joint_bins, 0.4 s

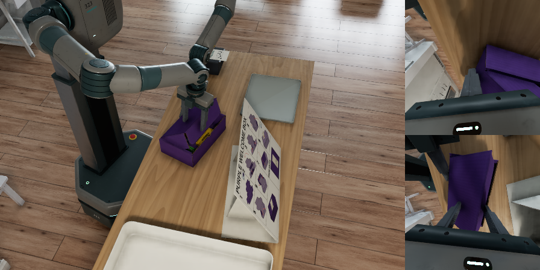R joints 96 23 -111 91 -79 74 -26, 617 -105 139, -10 0 -100, 99 -1 -10, 70. L joints 79 31 -109 112 75 -36 17, 502 -26 55, 0 -58 -82, 92 33 -23, 0. Torso joints 838. Base. Camera 1325 -1055 1345, -39 55 -73, 84 54 -4

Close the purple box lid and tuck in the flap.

118 121 131 102 142 139 108 138 128 128 128 128 128 128 128 0 128 128 128 128
